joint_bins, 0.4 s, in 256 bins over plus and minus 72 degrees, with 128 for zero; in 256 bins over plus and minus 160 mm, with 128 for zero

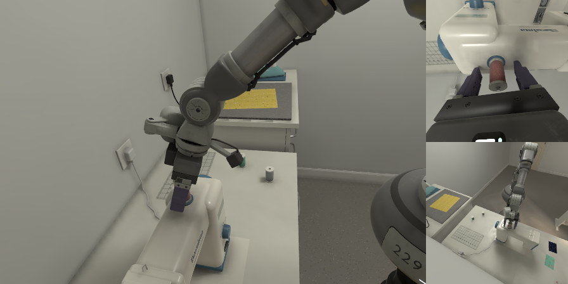R joints 28 36 -7 94 9 30 -6, 530 -332 1038, 28 -19 -94, 55 83 0, 72. Torso joints 180. Camera 642 80 1417, -38 -76 -53, -86 50 -10

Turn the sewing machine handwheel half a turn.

129 117 128 131 128 137 127 244 128
